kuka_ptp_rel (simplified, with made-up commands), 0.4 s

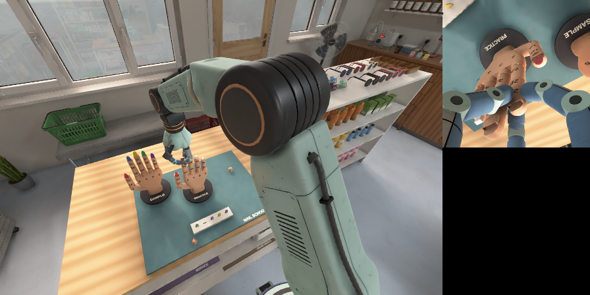R joints -12 23 87 -3 64 -13, 509 104 232, -1 -2 -100, 90 44 -1, 11, tips 0 -11 145, 12 6 145, -13 8 145. Torso joints 276. Base. Camera 47 174 712, 66 -32 -68, -44 -90 0

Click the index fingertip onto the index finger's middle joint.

PTP_REL {A1 0.46, A2 -0.95, A3 -3.14, A4 0.17, A5 4.16, A6 -0.20}
GRIP(17.5)
SET_thumb({thumb_x 0.0, thumb_y -29.9, thumb_z 17.0})
SET_index({index_x 34.8, index_y 18.5, index_z 25.7})
SET_middle({middle_x -34.5, middle_y 20.1, middle_z 25.7})
